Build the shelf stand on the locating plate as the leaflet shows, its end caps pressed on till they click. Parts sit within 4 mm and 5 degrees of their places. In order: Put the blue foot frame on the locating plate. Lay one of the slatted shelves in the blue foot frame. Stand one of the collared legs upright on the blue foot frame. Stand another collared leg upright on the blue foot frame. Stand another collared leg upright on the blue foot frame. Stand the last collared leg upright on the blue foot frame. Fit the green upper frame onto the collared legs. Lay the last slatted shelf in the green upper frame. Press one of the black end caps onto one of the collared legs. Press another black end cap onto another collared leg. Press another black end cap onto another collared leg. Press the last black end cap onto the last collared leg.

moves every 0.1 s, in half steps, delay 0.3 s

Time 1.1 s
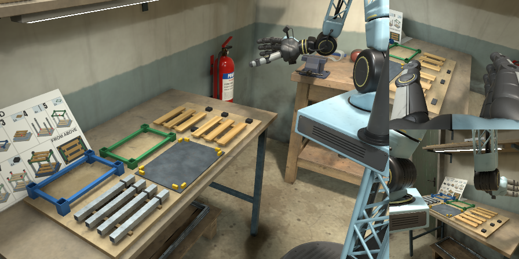C528 R566598603411526538536486592152t500408676i530590678m500590678r470590678e640470545

hold
B500500502
B500500507
B500500515
B500500524
R498500500 B500500532
B500500538
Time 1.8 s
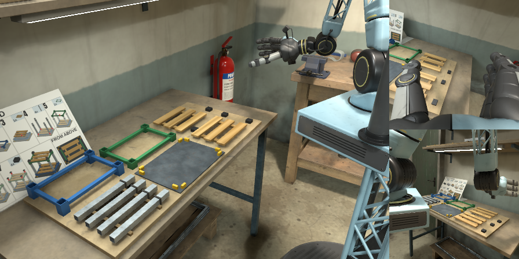C528 R564598601410526536534486593152t500408676i530590678m500590678r470590678e639470545

R498500498 B500500545
B500500551
B500500557
B500500563
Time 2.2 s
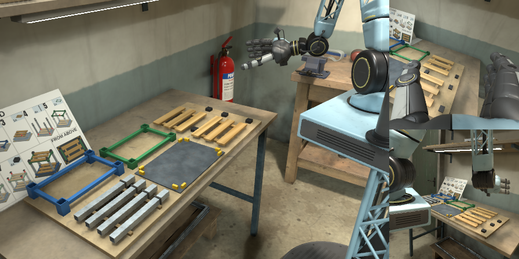C528 R550598592407526526524486596152t500408676i530590678m500590678r470590678e631470544

B500500568
B500500572
R498500498 B500500575
B500500578
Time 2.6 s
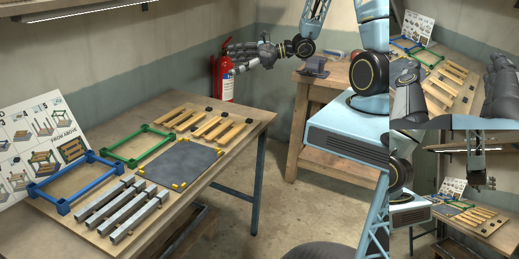C528 R531598572404526509506486599152t500408676i530590678m500590678r470590678e619470539

B500500580
B500500581
B500500582
B500500582
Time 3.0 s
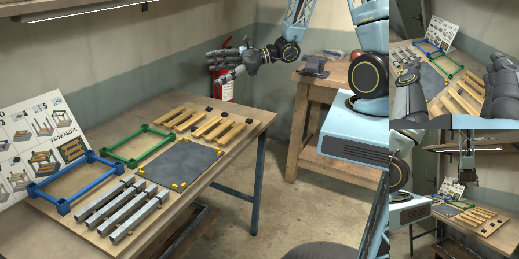C528 R512598543404526487484486598152t500408676i530590678m500590678r470590678e605470531

B500500581
B500500578
B500500576
B500500573
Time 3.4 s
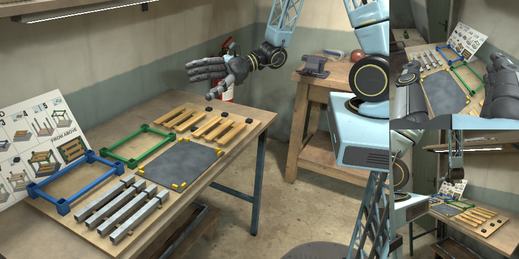C528 R500598509410526465461486591152t500408676i530590678m500590678r470590678e593470519

B500500569
B500500564
B500500559
R500500502 B500500553
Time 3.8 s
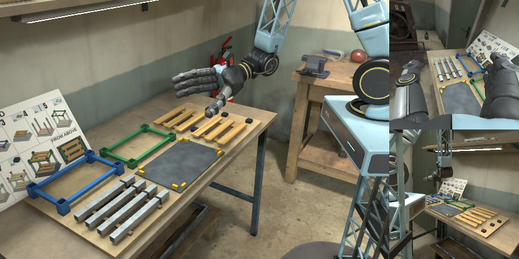C528 R496598476419526447442486581152t500408676i530590678m500590678r470590678e585470507

B500500547
B500500540
R500498502 B500500533
B500500525
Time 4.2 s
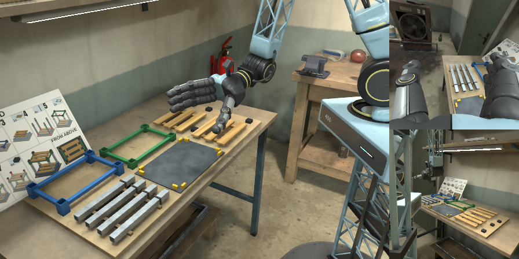C528 R497598452429526435430486570152t500408676i530590678m500590678r470590678e581470496

B500500518
R499500504 B500500510
B503500507
B515500516
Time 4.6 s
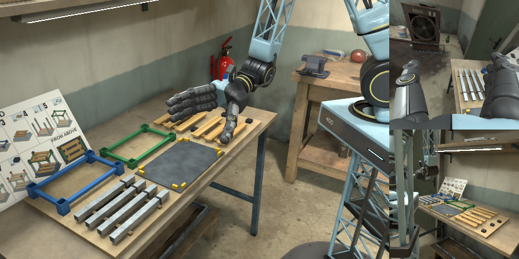C528 R500598441434526429425486565152t500408676i530590678m500590678r470590678e579469491

R500502498 B530501533
R495504493 B541502547
B544502550
R502498498 B539501542
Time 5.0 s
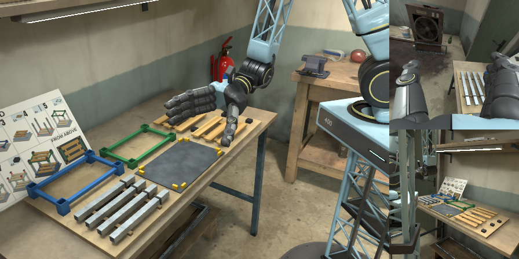C528 R497597432438526426422486561152t500408676i530590678m500590678r470590678e573469486

B526501528
hold
R503498506
R503498506
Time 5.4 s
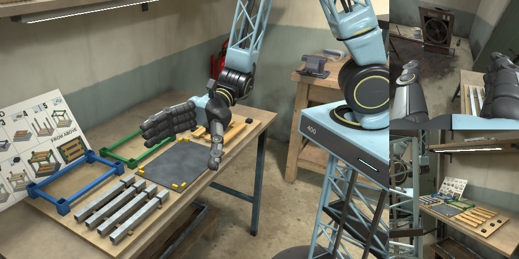C528 R487598408448526419415487551152t500408676i530590678m500590678r470590678e557469472

hold
hold
hold
hold
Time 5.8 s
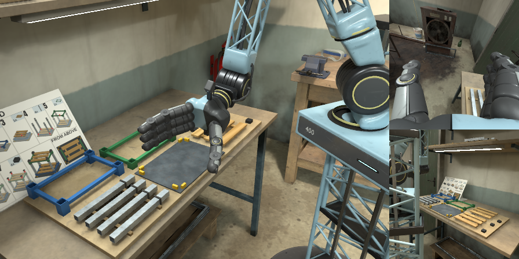C528 R487598408448526419415486550152t500408676i530590678m500590678r470590678e557470472

hold
hold
hold
R500504500
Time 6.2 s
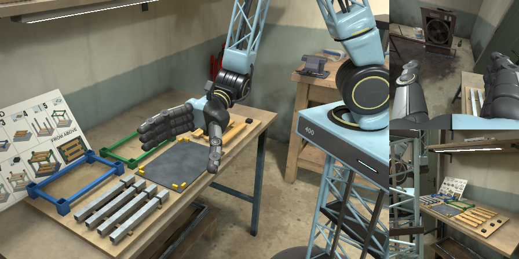C528 R487598408448526419415486550152t500408676i530590678m500590678r470590678e557470472

R500516500e500516500
R500530500e502532500
R500542500e502542500
R500540500e502542498
R500532500e504534499
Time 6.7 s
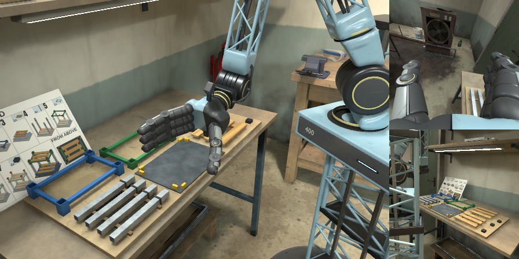C528 R487599408448526419415486550152t500408676i530590678m500590678r470590678e556471472

R500514500
hold
hold
R500502500
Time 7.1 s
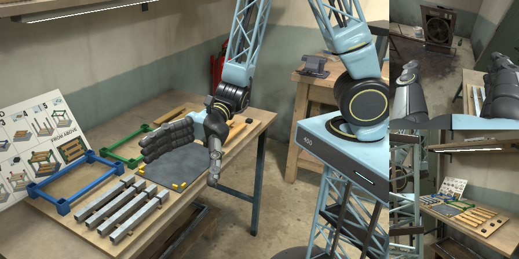C528 R487608408448526419415486550152t500408676i530590678m500590678r470590678e557480472

hold
hold
Rt500495498i500505498m500505498r500505498
Rt500486491i500514492m500514492r500514492
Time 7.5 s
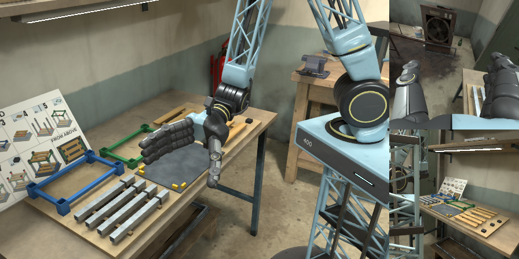C528 R488608408448526419415486550152t500408676i530590678m500590678r470590678e557479472

Rt500477484i500521487m500521487r500521487
Rt500477482i500523484m500523484r500523484
Ri500517488m500517488r500517488
hold
hold
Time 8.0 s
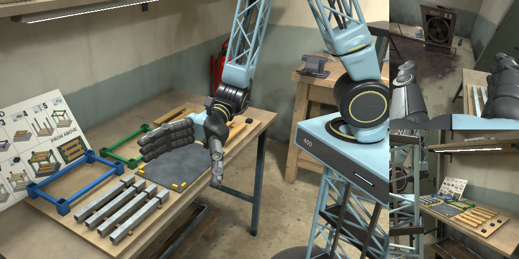C528 R487608408448526419415486550152t500393667i530605670m500605670r470605670e557479472

Rt500498498
Rt500503503i500499501m500499501r500499501
R491504505506502499500t500507506i500494503m500494503r500494503
R480508514513504496500t500510509i500491506m500491506r500491506
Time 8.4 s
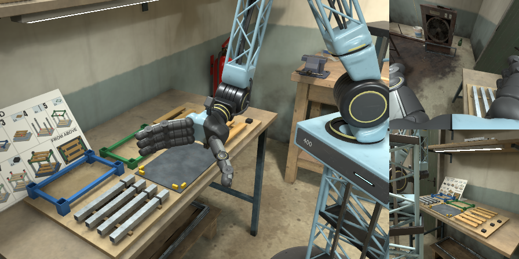C528 R487608408448526419415486550152t500381656i530618660m500618660r470618660e557479472

R467512522521506493500t500512509i500489507m500489507r500489507
R456518531530508490500t500512510i500489508m500489508r500489508
R436526542540510485500t500506504
R420534554549514482500t500505503i500494504m500494504r500494504
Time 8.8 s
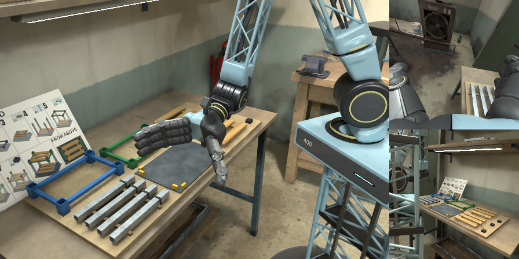C528 R484610411447534422416485551152t500389664i530610665m500610665r470610665e560478470

R407536565555518483500t500506503
R403540568555518483500t500507504i500497501m500497501r500497501
R406540569548516486500t500501501i500498501m500498501r500498501
R411540567540514489500t500501500i500498501m500498501r500498501
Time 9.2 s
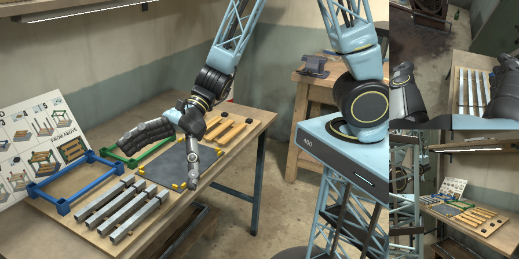C528 R468617422446561442418477552152t500397669i530602671m500602671r470602671e564476466

R421536562531512492500t500497498i500502499m500502499r500502499
R433530554523510493500t500499499i500501499m500501499r500501499
R439528549519508492500t500504503i500498501m500498501r500498501
R442526547515508492500t500512506i500494503m500494503r500494503
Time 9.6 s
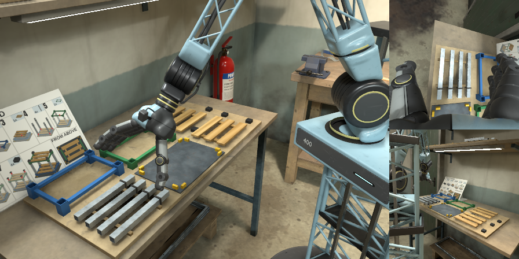C528 R449626436448579467420470553152t500399671i530600672m500600672r470600672e555480465

R442526547513506492500t500519509i500490505m500490505r500490505
R441528551512504487500t500496498i500503499m500503499r500503499
R436528556512504485500i500504499m500504499r500504499
R428530561512506481500t500488494i500505498m500505498r500505498
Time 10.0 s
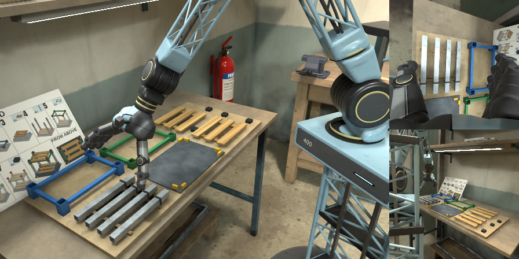C528 R437631446452585478421469553152t500408675i530596674m500596674r470596674e546485459

R419532566513506475500e419574453
R417532568512504473500e413582485
R419532568512504471500e414586513
R423532565512504471500e415590531
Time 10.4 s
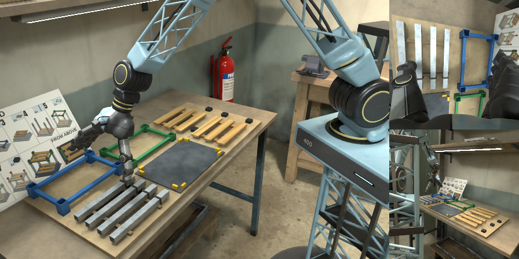C528 R422638459464592486419476553152t500399671i530600673m500600673r470600673e531498447

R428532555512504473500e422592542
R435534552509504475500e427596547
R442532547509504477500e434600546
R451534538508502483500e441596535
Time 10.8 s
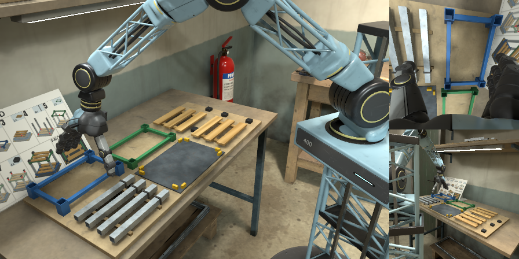C528 R406645472485599495416490554152t500398670i530599673m500599673r470599673e513517453

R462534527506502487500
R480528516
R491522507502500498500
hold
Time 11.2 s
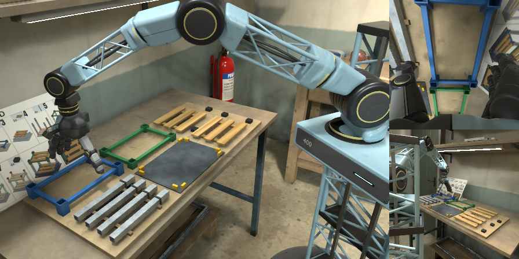C528 R396652481500600500417499555152t500398670i530599673m500599673r470599673e500537460

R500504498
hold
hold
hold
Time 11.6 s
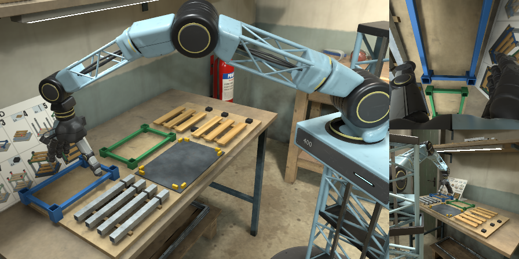C528 R395655482501600501417500555152t500398670i530599673m500599673r470599673e499541461

R497498490
R495498479
R492500469498498500500
R491500463498498502500
R489500462
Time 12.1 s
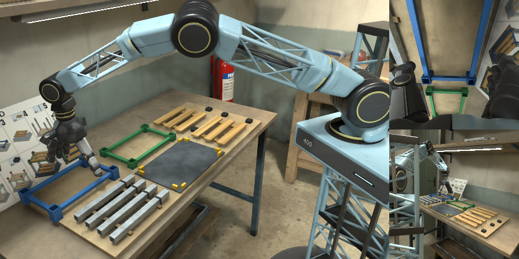C528 R394655480500600501417500555152t500398670i530599673m500599673r470599673e499541460

R490498466
R493500475
R494498483498498500500
R497498490
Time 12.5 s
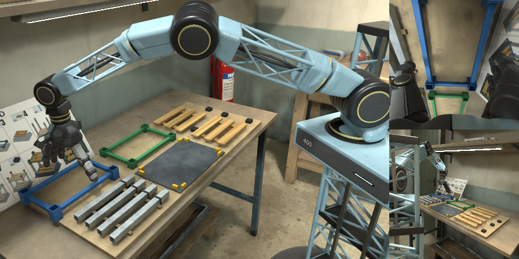C528 R392655473500600500416500555152t500398670i530599673m500599673r470599673e498542457

hold
hold
hold
hold
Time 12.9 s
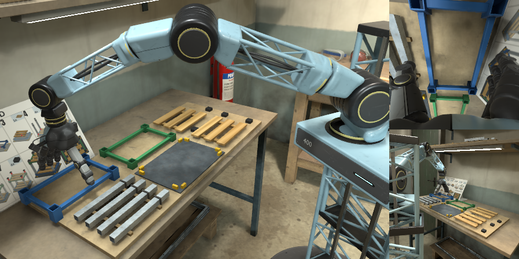C528 R391655470500600500416500554152t500398670i530599673m500599673r470599673e498543456

R500516500
R500534500502500502500
R500548500
R502546500
R502538500
R500524500
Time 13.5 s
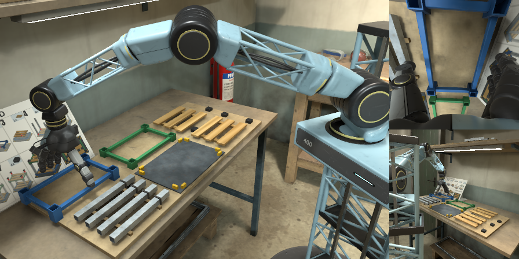C528 R391659470499600500416499554152t500398670i530599673m500599673r470599673e497546455

R500510500
hold
hold
R500500500
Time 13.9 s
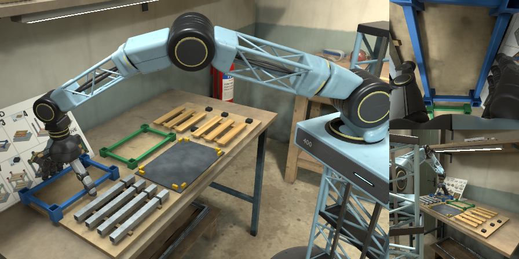C528 R391666470499600500416499554152t500398670i530599673m500599673r470599673e496549456

Rt500501500i500498501m500498501r500498501
Rt500504503i500494503m500494503r500494503
Rt500507505i500491505m500491505r500491505
Rt500509505i500489504m500489504r500489504
Rt500512504i500490503m500490503r500490503
Rt500507503i500500501m500501500r500501500
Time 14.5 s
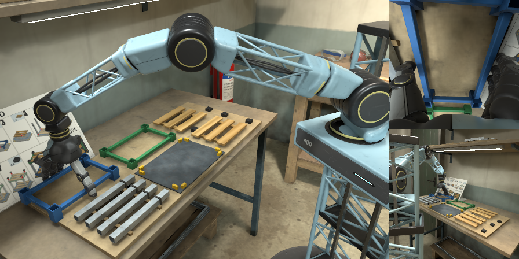C528 R391666470499600500416499554152t500400671i530596674m500596674r470596674e496549456

Rt500516507i500496502m500497502r500497502
Rt500527509i500489504m500490504r500490504
Rt500530509i500484505m500484505r500484505
Rt500529509i500484506m500483506r500484506
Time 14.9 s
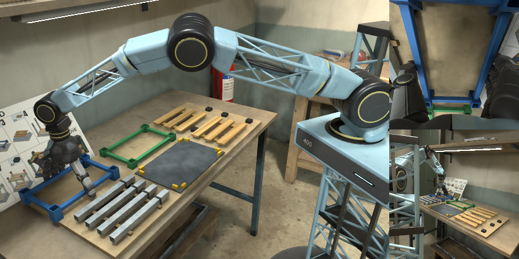C528 R391666470498600501416498554152t500404674i530593676m500593676r470593676e496548455

R500500500i500484506r500484506
R500492500
R502480500
R506460501
R514444504500500502500
